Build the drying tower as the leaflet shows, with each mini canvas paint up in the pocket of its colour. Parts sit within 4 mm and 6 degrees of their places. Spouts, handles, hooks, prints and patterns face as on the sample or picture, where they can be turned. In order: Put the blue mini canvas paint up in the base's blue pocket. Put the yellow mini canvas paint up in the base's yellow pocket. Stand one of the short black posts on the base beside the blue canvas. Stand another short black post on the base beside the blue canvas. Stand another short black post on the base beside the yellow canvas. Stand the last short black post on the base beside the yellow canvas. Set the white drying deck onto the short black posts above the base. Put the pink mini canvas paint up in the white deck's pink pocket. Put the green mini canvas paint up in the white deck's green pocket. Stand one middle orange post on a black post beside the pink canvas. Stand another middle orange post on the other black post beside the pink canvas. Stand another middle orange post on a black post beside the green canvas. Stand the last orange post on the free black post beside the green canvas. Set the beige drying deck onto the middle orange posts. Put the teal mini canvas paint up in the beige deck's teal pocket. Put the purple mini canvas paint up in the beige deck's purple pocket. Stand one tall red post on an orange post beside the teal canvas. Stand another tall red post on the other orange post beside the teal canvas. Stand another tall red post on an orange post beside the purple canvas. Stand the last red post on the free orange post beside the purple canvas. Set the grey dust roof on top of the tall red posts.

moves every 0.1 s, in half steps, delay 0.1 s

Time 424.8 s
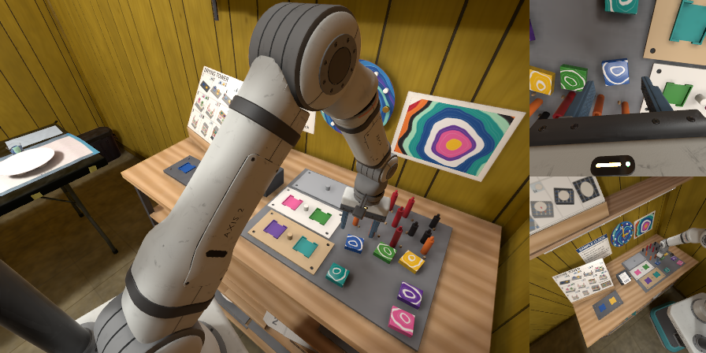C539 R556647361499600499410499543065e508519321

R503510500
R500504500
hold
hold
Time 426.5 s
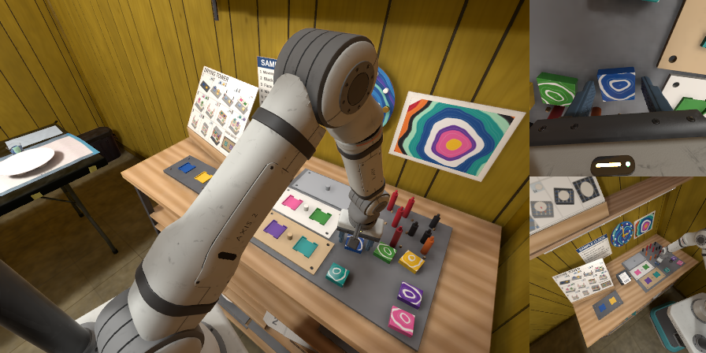C539 R557662362507599515409500542065e514525323

R500498500500500500477
hold
R500500500
hold
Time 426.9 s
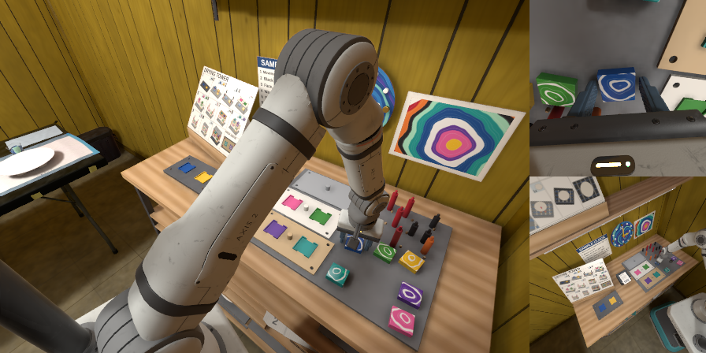C539 R557662362507599515409500542050e514525323

hold
hold
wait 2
R498484501
R493466501
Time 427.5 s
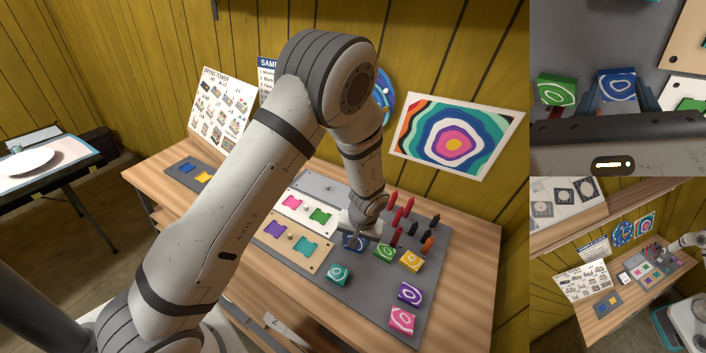C539 R557661362507599515409500542048e513525323

R465456507500494500500
R436460515501486502500
R411468522501480502500
R397480525500478500500
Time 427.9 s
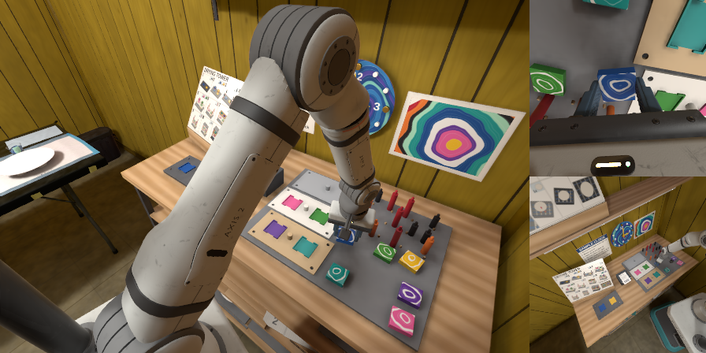C539 R545653365505599516406500534048e504517322

R391488527500478500500
R390492529501478502500
R389494527501478502500
R389496527501478502500
